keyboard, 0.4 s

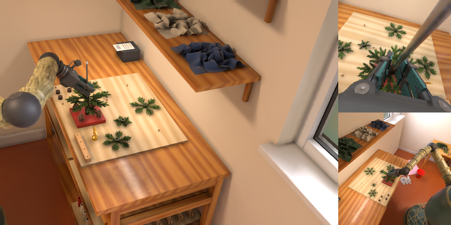R -253 1088 1536, 66 71 25, 35 0 -94, 20. Camera 2084, 7 61 79, 99 -12 0

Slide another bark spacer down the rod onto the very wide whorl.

> d1 z13
